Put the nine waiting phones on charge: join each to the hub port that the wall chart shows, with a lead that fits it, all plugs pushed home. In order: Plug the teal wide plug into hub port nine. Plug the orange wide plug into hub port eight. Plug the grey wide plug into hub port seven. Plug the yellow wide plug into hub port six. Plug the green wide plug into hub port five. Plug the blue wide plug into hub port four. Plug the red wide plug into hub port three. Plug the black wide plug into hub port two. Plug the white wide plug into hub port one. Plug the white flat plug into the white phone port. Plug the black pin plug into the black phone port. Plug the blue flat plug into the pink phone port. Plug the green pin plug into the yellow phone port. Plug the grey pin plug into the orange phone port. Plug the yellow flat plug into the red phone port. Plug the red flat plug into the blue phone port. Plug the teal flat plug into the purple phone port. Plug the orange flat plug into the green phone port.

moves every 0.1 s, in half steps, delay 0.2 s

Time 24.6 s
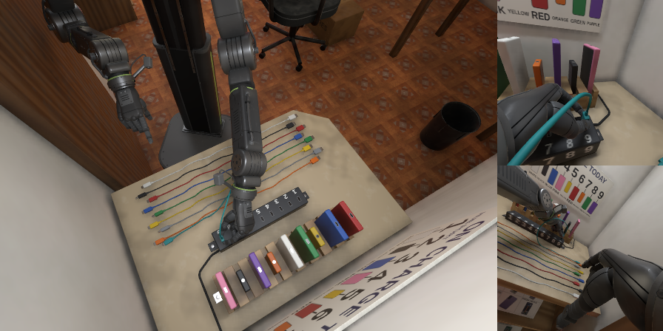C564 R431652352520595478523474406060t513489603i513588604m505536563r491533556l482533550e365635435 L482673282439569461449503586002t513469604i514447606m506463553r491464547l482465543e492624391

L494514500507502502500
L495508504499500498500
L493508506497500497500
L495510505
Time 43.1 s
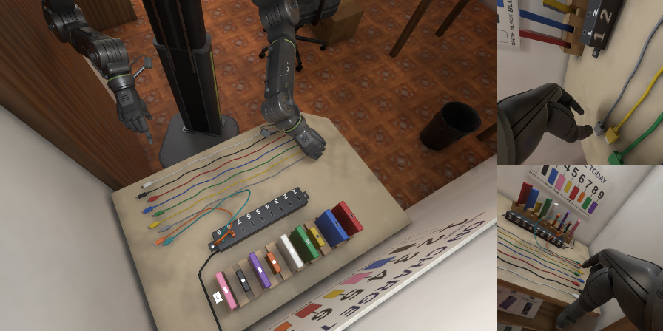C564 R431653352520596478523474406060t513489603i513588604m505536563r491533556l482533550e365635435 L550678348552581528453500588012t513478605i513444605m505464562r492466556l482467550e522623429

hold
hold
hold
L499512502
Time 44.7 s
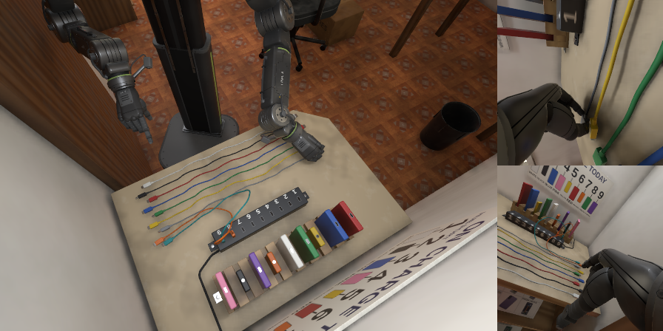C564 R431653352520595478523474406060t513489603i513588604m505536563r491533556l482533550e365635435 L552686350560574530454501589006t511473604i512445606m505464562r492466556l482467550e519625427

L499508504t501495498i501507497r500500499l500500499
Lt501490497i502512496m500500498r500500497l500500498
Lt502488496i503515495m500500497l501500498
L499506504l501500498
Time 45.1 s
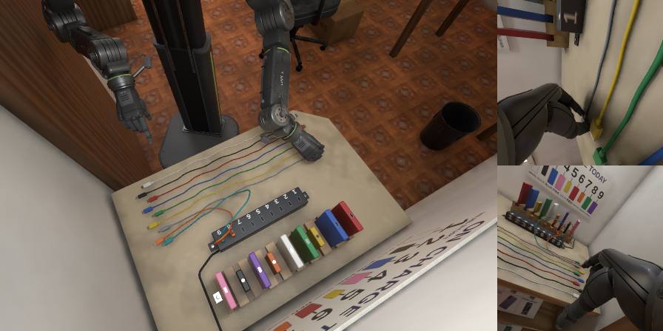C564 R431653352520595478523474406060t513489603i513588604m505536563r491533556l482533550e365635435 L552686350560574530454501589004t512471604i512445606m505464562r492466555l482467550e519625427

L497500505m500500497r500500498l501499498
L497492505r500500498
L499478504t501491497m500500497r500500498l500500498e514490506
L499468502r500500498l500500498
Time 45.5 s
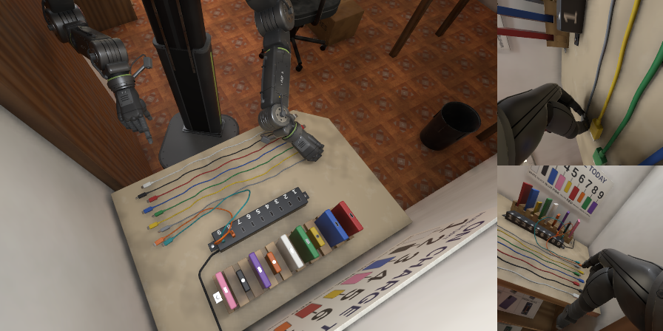C564 R431653352520595478523474406060t513489603i513588604m505536563r491533556l482533550e365635435 L552685350560574530454501589003t512470604i513446606m505463559r492466552l483467547e519625427

L499470502t501493498i501510497m500500497r500500498
Lt501495499i500506498r500499498l500500498
Lm500499499l500499499
hold
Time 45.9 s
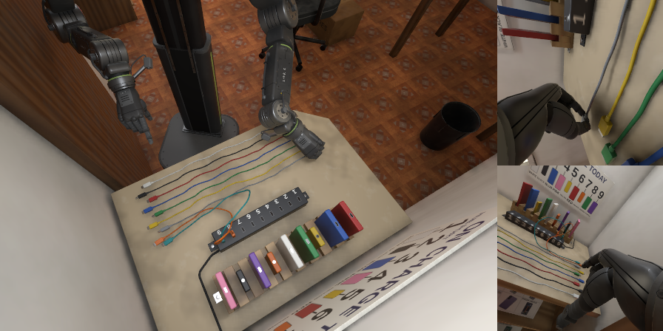C564 R431653352520596478523474406060t513489603i513588604m505536563r491533556l482533550e365635435 L552682350559574531454500589004t512471604i514447606m505463555r492466550l482466545e521623428

Lm500500501r500499500
hold
L501488496497500505500
L502472485490500517500
L503456472485500527500
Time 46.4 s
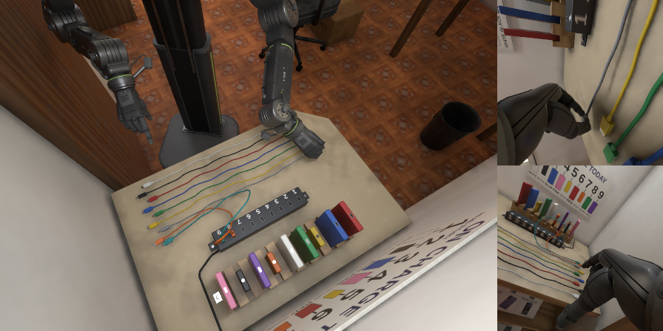C564 R431653352520596478523474406060t513489603i513588604m505536563r491533556l482533550e365635435 L552681350559574531454500589005t512472605i513447605m505463555r492465549l482465544e521623429

L504450462481500536500
L502452456480500539500
L501458452478500541500
L501464450478500541500
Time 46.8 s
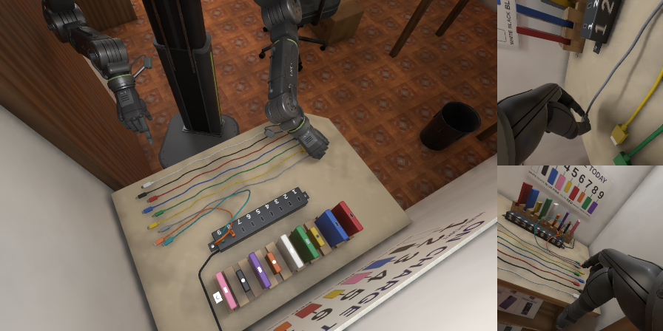C564 R431653352520596478523474406060t513489603i513588604m505536563r491533556l482533550e365635435 L552676346549583526454500589005t512472605i513447605m505463556r492465549l482465544e524621429

L501468450478500541500
L499470451478500541500t501493498r499500501l500501501
L494474450476500542500t501492497i501507498
L488476449476500542500t501490497i501508498m500500499r500500499l500500499
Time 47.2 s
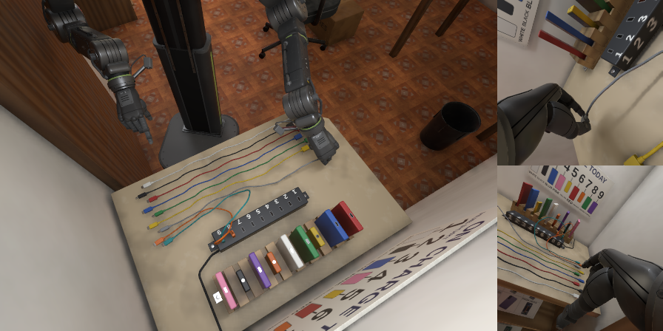C564 R431653352520596478523474406060t513489603i513588604m505536563r491533556l482533550e365635435 L552670337527595515454499589005t512472605i513447605m505463556r492465549l482465544e526619426

L482478449478500539500i501510497m500499498
L474480451478500539500t501489497i502511497r500499498
L466482451478500541500t501488496i502513496l500499499
L455486452476500542500t501489497i502511497m500500499
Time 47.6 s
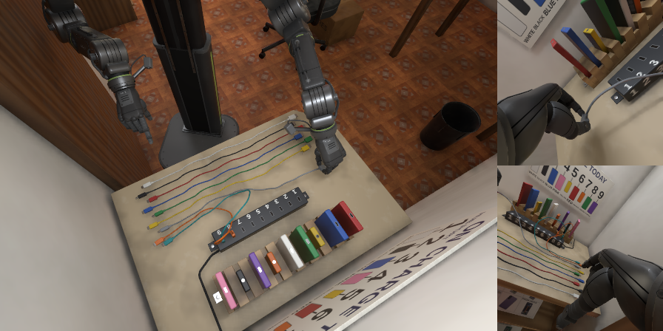C564 R431653352520596478523474406060t513489603i513588604m505536563r491533556l482533550e365635435 L549667327503600503454499589004t512471604i513447605m505463555r492465549l482466544e527618421

L447486452476500542500t501488496i502512496r500500499
L437490453478500541500
L429492455478500541500
L421496454478500541500i501512496
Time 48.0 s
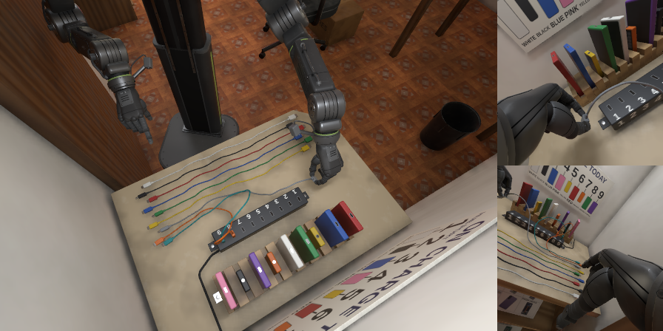C564 R431653352520596478523474406060t513489603i513588604m505536563r491533556l482533550e365635435 L542664318479597491455499589004t512471604i513447606m505462553r491464548l482465543e525619417

L412496452476498542500t502490497i501510497
L404498446478500541500t502489496i501511496
L396500442480500539500t502488496i502512496
L393502436482500534500t501490497i501510497
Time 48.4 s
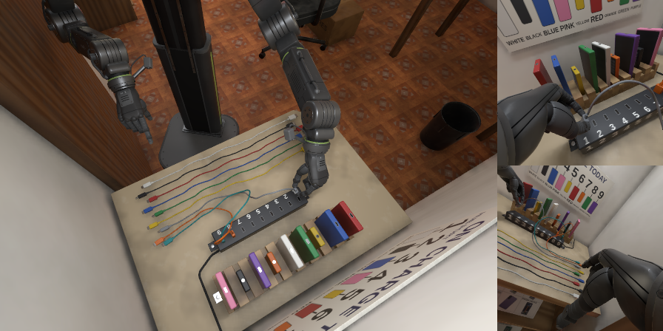C564 R431653352520596478523474406060t513489603i513588604m505536563r491533556l482533550e365635436 L529664310456587479455499589004t512471604i513448605m505462553r492464547l482465543e519622413

L392504433485498527500t501488496i501511496
L399506435489498520500i501512496
L409510440491500513500t502488496
L427520454494500508500
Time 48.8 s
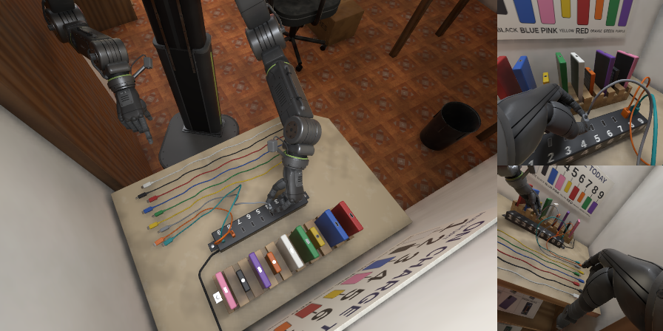C564 R431653352520596478523474406060t513489603i513588604m505536563r491533556l482533550e365635436 L510664299439574471455498589004t512471604i513448605m505462553r492464547l482465543e510625405

L447528467
L470528481
L486518494
L494506500500500500500
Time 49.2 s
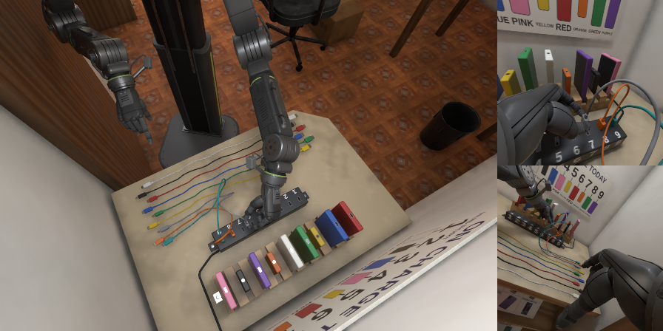C564 R431653352520596478523474406060t513489603i513588604m505536563r491533556l482533550e365635436 L497667289434568468455499589004t512471604i513448605m505462553r492464547l482465543e502625397

L497500503t501491498i501508498
Lt501495499i501505499m500500501r500500501
Lm500500502l501501501
Lr500501502l501501502
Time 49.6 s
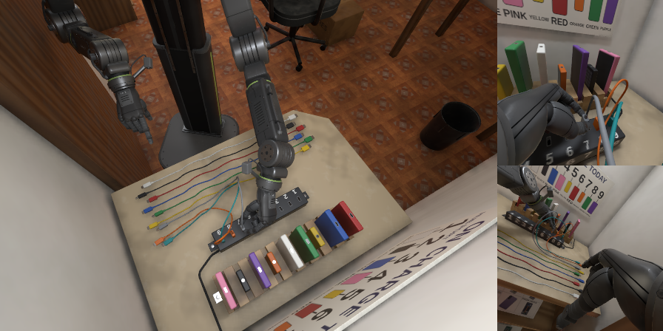C564 R431653352520596478523474406060t513489603i513588604m505536563r491533556l482533550e365635436 L495669288434568468455499589004t512471604i513447605m505462553r492464547l482465543e500625395

Lt501494498i501507498
hold
hold
hold
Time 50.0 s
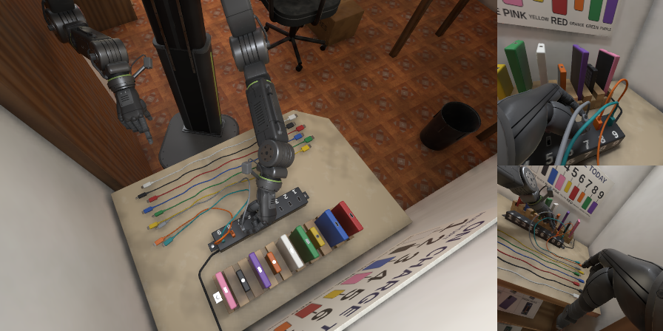C564 R431653352520596478523474406060t513489603i513588604m505536563r491533556l482533550e365635436 L495669288434568468455499589005t512471605i513447606m506462555r492465549l482466545e500625395

Lm500501501
hold
hold
L499502504497506497500
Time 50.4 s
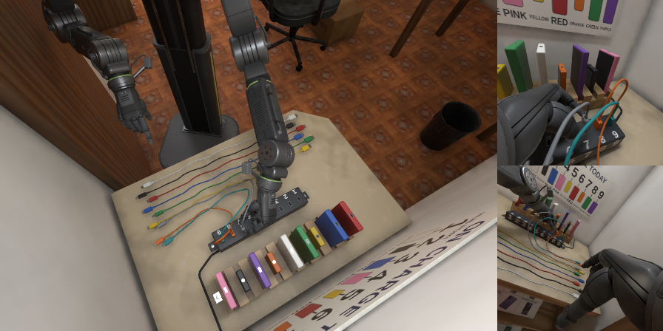C564 R431653352520596478523474406060t513489603i513588604m505536563r491533556l482533550e365635436 L495669288434568468455499589005t512472604i513447605m506463555r492465549l482466545e500625395

L501506504496512493500
L501506504
L501506502
L499504504499490498500
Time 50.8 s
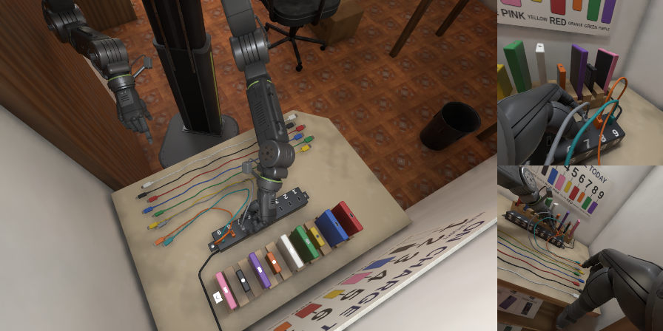C564 R431653352520596478523474406060t513489603i513588604m505536563r491533556l482533550e365635436 L495670289434569469457500591004t512472604i513447605m506463556r492465549l482466545e500624395

L497504505500482500500
L497502503500492500500t500493498i501507498
L496504501500510500500t500492498i501508498
L499504498500526500500t500490497i501509497m500499499r500500499l500500499
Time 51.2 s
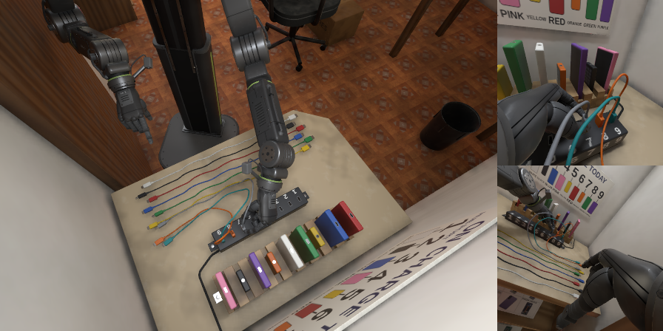C564 R431653352520596478523474406060t513489603i513588604m505536563r491533556l482533550e365635436 L496671289436570467456502590004t513472604i513447605m506463556r492465549l482466545e500625396

L501504498500530500500t500489497i501510497m500499498r500499499l500499499
L502502499500512500500t500488496i501512496r500499498
L499500502500492500500t500487496i502512496l500499499
L497500505500484500500t499488496m500500499
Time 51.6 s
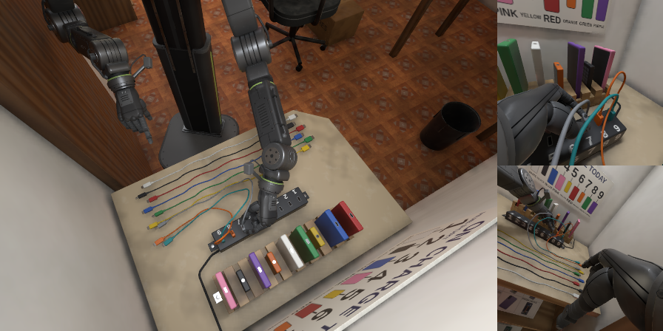C564 R431653352520595478523474406060t513489603i513588604m505536563r491533556l482533550e365635435 L495672289433570473464502593004t513471604i513448605m506463555r492465549l482466544e502622392

hold
hold
hold
hold
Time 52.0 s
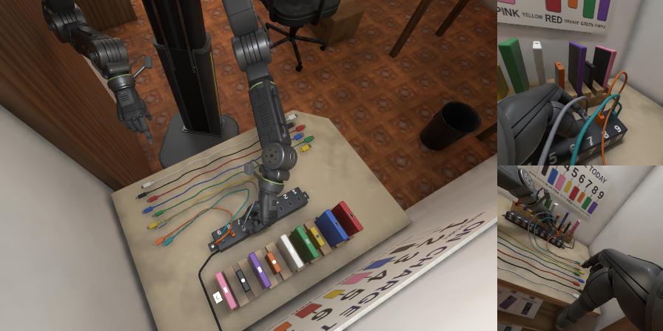C564 R431652352520595478523474406060t513489603i513588604m505536563r491533556l482533550e365635436 L496672289434569471461502592001t514469604i514449605m506462553r492464547l482465543e501623393

hold
hold
hold
L497500503
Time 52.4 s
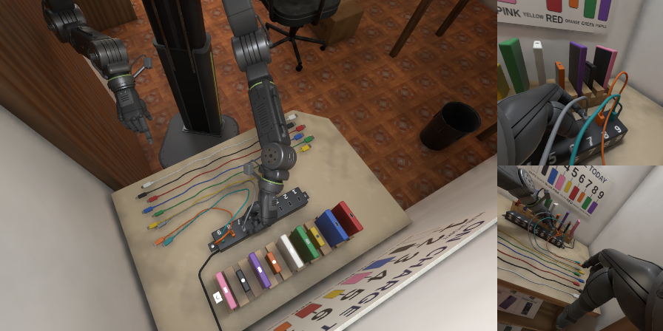C564 R431653352520596478523474406060t513489603i513588604m505536563r491533556l482533550e365635435 L496672288434569470460501592001t514469604i514449605m506462553r492464547l482465543e501623394

hold
hold
L499494502t498491497
L499492502t499489496
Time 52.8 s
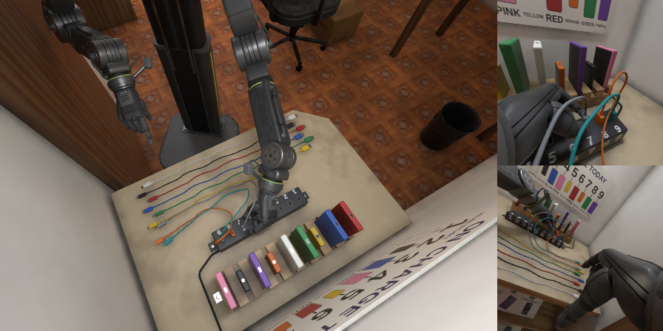C564 R431653352520596478523474406060t513489603i513588604m505536563r491533556l482533550e365635435 L496672289434569470460501592002t513469604i514449605m506462553r492464547l482465543e501623394

L501488502
L499488502t502492498i501508498
L499490502t503496499i500504499m500500501
Lm500500502r500500501l500501501
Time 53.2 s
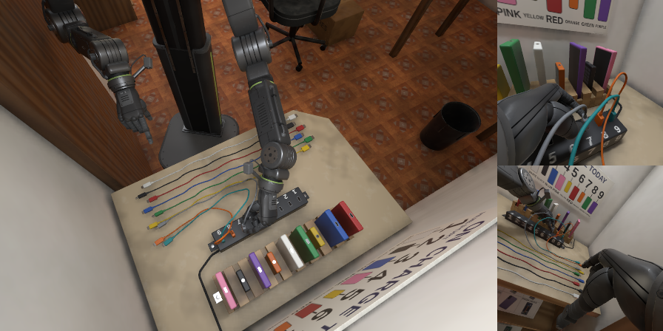C564 R431653352520596478523474406060t513489603i513588604m505536563r491533556l482533550e365635436 L496671289434569470460501592002t510470604i514450605m506463553r492464547l482465543e502623394

Lr500501502
Lm500500502l501501502
hold
hold
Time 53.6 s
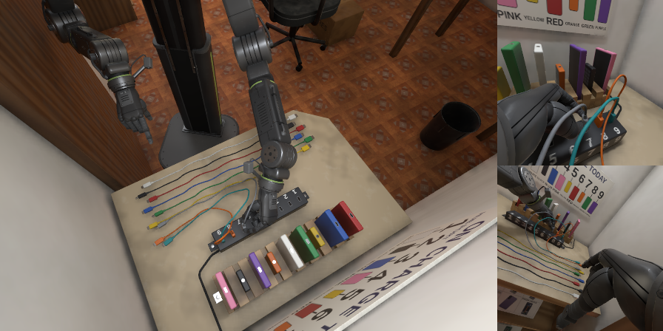C564 R431653352520596478523474406060t513489603i513588604m505536563r491533556l482533550e365635436 L496670289434569470460501592003t512471604i513449605m506463555r492464548l482465544e502624395

hold
hold
hold
hold
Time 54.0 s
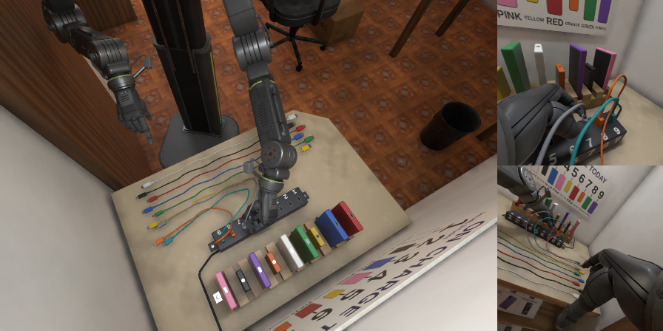C564 R431653352520596478523474406060t513489603i513588604m505536563r491533556l482533550e365635436 L496670289434569470460501592003t512471604i513449605m506463556r492465550l482466545e502624395

hold
hold
L502496506502492491500
L504496507501484483500t501493498i501507498
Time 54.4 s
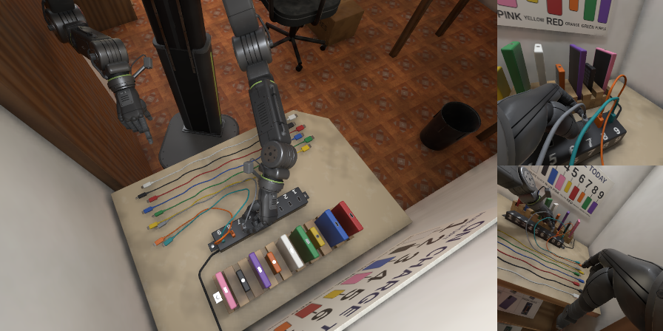C564 R431653352520596478523474406060t513489603i513588604m505536563r491533556l482533550e365635436 L496670289434569470460501592003t512471604i513449605m506463556r492465550l482466545e502624395

L505494509502480479500t501492498i501508498m500500499r500500499l500500499
L505494509500478477500r500499499
L505496509500478479500m500500498l500499499
L502502508501480481500t501491497i501509497r500499499l500499499
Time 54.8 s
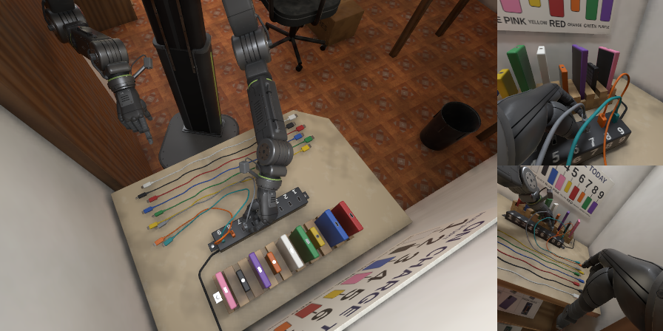C564 R431653352520596478523474406060t513489603i513588604m505536563r491533556l482533550e365635436 L497670289442574467454504589003t512471604i513449605m506463556r492465549l482466545e501625397

L494502502500486485500t502489496i502511496
L484502496t502487496i502513496r499500499l500500499
L477498492t502485495i502514495m500500499
L479498491t501490497i501509497r500500499
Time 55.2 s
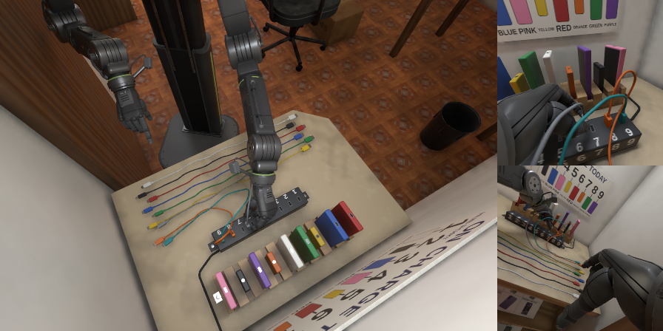C564 R431653352520596478523474406060t513489603i513588604m505536563r491533556l482533550e365635436 L498670290454580461445509583003t512471604i513449605m506463554r492464548l482465544e496628400

Lt502491498i502508498
L496498501
L501498504
hold
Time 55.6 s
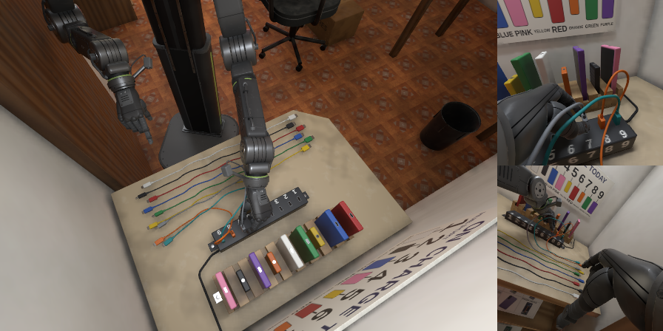C564 R431653352520596478523474406060t513489603i513588604m505536563r491533556l482533550e365635436 L495671288456581461444510582004t511471605i513449605m506463553r492464547l482465543e492628399

Lt501490497i500510497m500500501
hold
hold
hold
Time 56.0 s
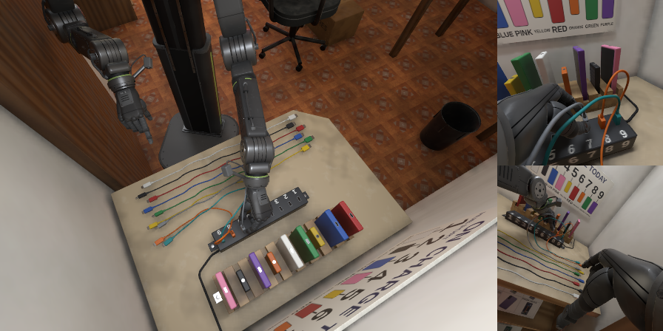C564 R431653352520596478523474406060t513489603i513588604m505536563r491533556l482533550e365635436 L495671288456581461444510583004t512472605i514448606m506463553r492464547l482465543e493628399

hold
hold
hold
hold
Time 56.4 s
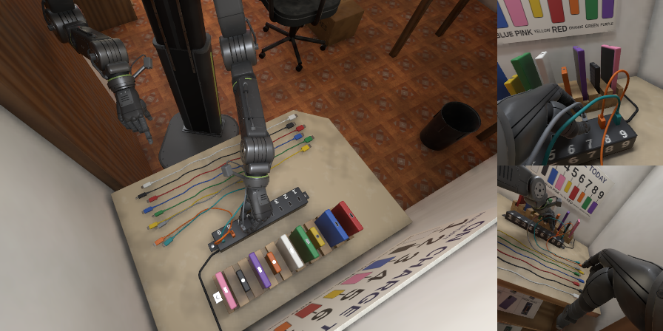C564 R431653352520596478523474406060t513489603i513588604m505536563r491533556l482533550e365635436 L495671288456581461444510583004t511472605i513448606m506463554r492464547l482465543e493628399

hold
L497498503504498491500
L497498503505496482500r500500501
L497498503t502491497i502509497l500500501
